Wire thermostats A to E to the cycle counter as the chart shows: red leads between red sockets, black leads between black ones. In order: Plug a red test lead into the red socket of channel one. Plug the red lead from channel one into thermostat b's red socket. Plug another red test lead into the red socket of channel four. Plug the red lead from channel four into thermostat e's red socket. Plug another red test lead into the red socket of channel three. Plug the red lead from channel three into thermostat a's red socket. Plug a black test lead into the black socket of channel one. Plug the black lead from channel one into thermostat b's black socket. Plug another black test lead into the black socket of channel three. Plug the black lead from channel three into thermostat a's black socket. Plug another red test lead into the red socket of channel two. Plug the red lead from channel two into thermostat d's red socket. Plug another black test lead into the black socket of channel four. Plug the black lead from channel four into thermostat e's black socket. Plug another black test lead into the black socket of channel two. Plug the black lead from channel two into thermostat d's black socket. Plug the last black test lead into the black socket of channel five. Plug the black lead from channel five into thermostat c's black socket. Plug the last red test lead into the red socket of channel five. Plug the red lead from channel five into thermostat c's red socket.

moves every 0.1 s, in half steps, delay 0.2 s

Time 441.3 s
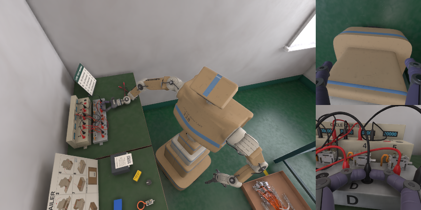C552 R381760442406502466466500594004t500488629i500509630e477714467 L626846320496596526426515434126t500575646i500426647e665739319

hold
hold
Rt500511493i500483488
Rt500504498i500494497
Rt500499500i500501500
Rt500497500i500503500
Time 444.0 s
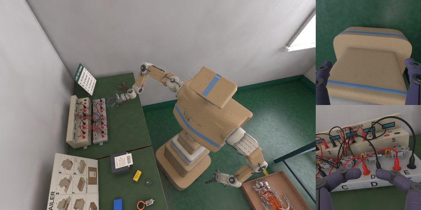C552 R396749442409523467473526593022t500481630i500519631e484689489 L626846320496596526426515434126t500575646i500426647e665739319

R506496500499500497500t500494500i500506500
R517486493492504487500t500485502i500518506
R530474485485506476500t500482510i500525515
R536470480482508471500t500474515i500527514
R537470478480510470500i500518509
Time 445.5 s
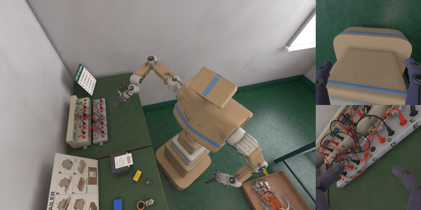C552 R417738429426562473523561576086t500449646i500551647e493681497 L626846320496596526426515434126t500575646i500426647e665739319

R537490472489522471500
R538490468490524472500
R538492468491524470500
R537494470490524472500e459482451 Le499500502
R535494471494522475500e468466456 Le499500502
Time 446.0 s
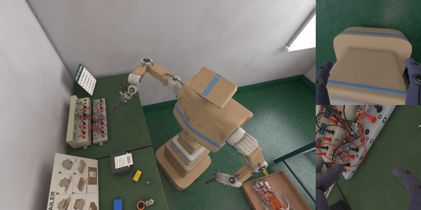C552 R426736422439576478553559561086t500449646i500551647e482680488 L626846320496596526426515434126t500575646i500426647e665739319

R533494475495520477500e476452458
R530494478495520477500e482454465
R533492475495524477500e482454460
R539492473496526475500e482456454
R542494470496528473500e484456453
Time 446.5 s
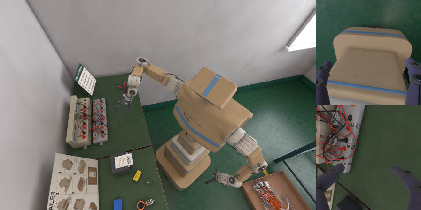C552 R435735415454587483576548544086t500449646i500551647e474671477 L626846320496596526426515434126t500575646i500426647e665739319

R539496471498528474500e489454452
R539496471497528476500e493454451
R542494470499530477500e496450454
R541496471499530477500e499454451
R539498473501530477500e501460454
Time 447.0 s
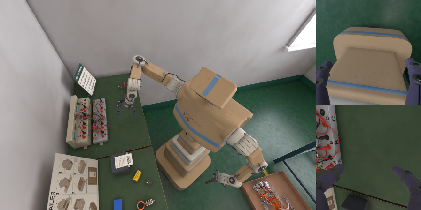C552 R446735407472595490593530520086t500449646i500551647e471659465 L626846320496596526426515434126t500575646i500426647e665739319

R539498473502530475500
R537496477503528478500
R534498480504526480500
R527498483503520484500
R518498489502516488500
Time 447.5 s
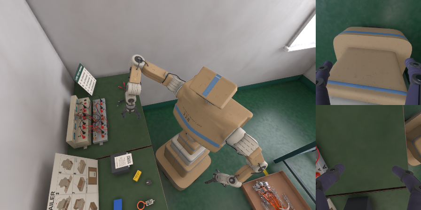C552 R457734399492600498599508490086t500449646i500551647e470650450 L626846320496596526426515434126t500575646i500426647e665739319

R511498497501510492500
hold
hold
hold
hold
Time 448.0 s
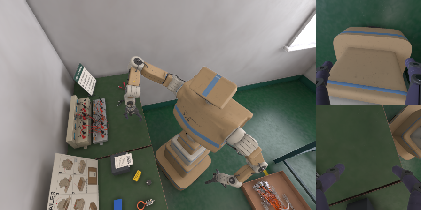C552 R461735397500600500598500480086t500449646i500551647e469650448 L626846320496596526426515434126t500575646i500426647e665739319

hold
hold
R501498503
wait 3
B500498498
B502491492
R499498502 B505480483
B508468473
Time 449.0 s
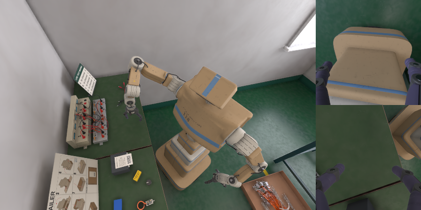C552 R461735398500600500598500480086t500449646i500551647e469650449 L625846320496596527426515435126t500575646i500426647e665739319

B509458464
B511448456
B512443452
B513438447
B512436446
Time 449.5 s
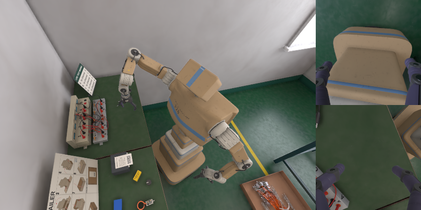C552 R446735428500600500595500468086t500449646i500551647e462651474 L600846330499596527418515444126t500575646i500426647e643739323

B512438448
B512441450
B511447455
B509457464
B507467472
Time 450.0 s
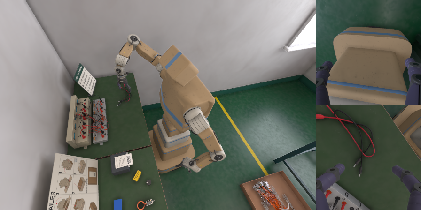C552 R433735477500600500587500450086t500449646i500551647e457650519 L565845351505596526409515461126t500575646i500426647e605739336

B505479482
B502490491
hold
hold
hold
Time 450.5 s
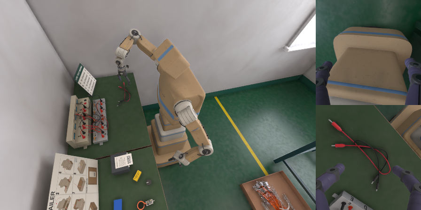C552 R430735497500600500583500444086t500449646i500551647e458650540 L552845361507596526406515468126t500575646i500426647e588739344

hold
hold
hold
hold
B500503500
B500515500
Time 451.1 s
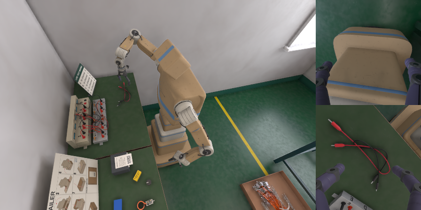C552 R430735496500600500583500444086t500449646i500551647e458650540 L553846360506596526406515468126t500575646i500426647e588739344

B500530500
B501543501
B501549501
B501549501
B501542501
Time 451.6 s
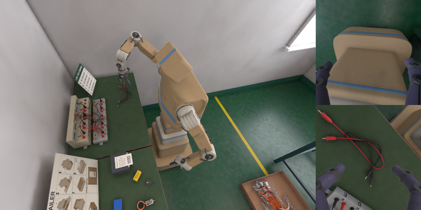C552 R433735485500600500583500444086t500449646i500551647e461650528 L556845349506596526406515468126t500575646i500426647e591739333

B500528500
B500511500
hold
hold
hold
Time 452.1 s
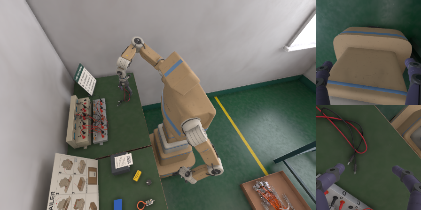C552 R438734466500600500583500444086t500449646i500551647e465651511 L560846331506596526406515468126t500575646i500426647e596739316

hold
hold
hold
R500500500t500502500i500499500
R491512497t500511495i500488493
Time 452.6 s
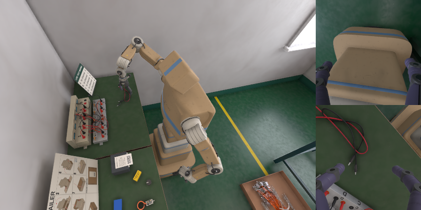C552 R437735467500600500583500444086t500449646i500551647e465650511 L560846332506596526406515468126t500575646i500426647e596739316

R478526491497502501500t500513491
R463540484497504503500t500510493i500486488
R453550478497504503500t500509492i500487489
R447554476497504503500t500510492i500488492
R447552476497506503500t500508493i500490496
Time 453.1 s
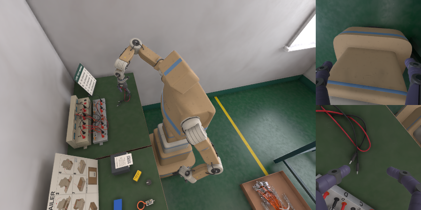C552 R432740465499600499582500443060t500462638i500538639e462654508 L560846332506596526406515468126t500575646i500426647e596739316

R456550479497504503500i500492498
R465546484496504505500t500503499i500494499
R480538491t500503499i500494499
R492528497t500506500e491528495
R498514499t500506500i500497500e496520501
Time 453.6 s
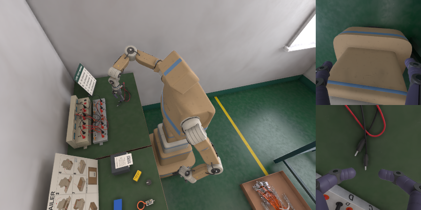C552 R419755459498600496580499440035t500472630i500523631e454662499 L560846332506596526406515468126t500575646i500426647e596739316

hold
Rt500503500
Rt500498500
R502502501t500501499i500495498
R502522501t500500499i500498499
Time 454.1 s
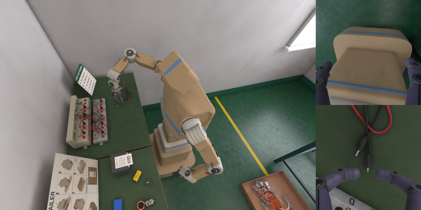C552 R418759459497600496579500439024t500479630i500519631e453666498 L560846332506596526406515468126t500575646i500426647e596739316

R502544501t500504499i500495498
R502550501t500502500i500502501
R500542500
R502530501t500500501
R502518501
